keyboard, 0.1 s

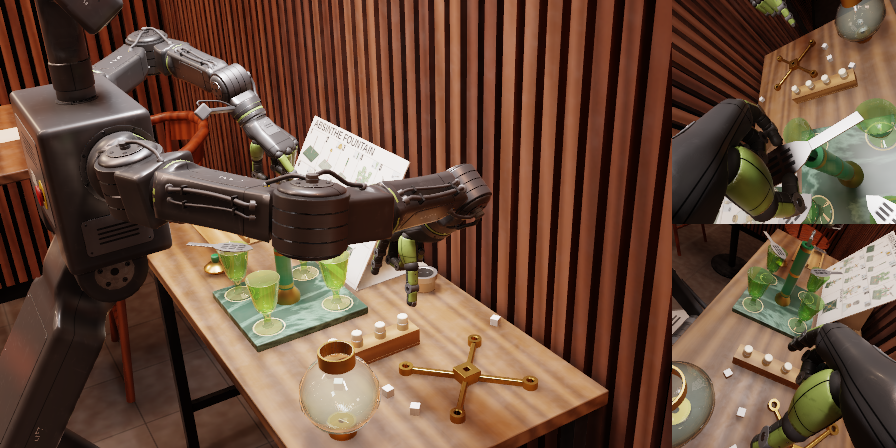R 49 638 1101, -23 97 -11, -44 0 90, 72, tips 15 -12 123, 15 106 123, 6 43 74, -10 40 66, -21 40 59. L -162 591 1431, 0 100 0, -79 0 61, 21, tips 17 -22 107, 17 -69 108, 6 -45 63, -10 -43 56, -22 -42 51. Base. Camera 858, -3 43 90, 100 7 0

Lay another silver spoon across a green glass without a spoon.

L> d5 f6 s24 q3 x15
